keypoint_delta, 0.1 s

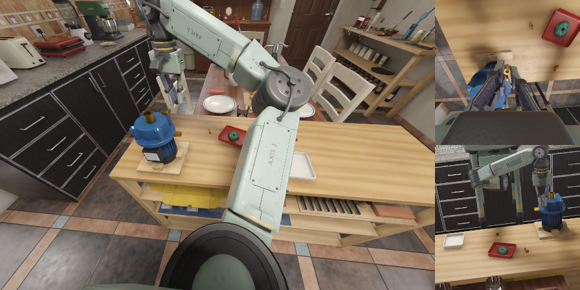R -146 262 474, 0 100 0, 98 0 -19, 11. Base. Head 5 47. Camera 489, 0 73 68, 100 0 0

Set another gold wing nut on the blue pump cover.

R463474463511501490490501509
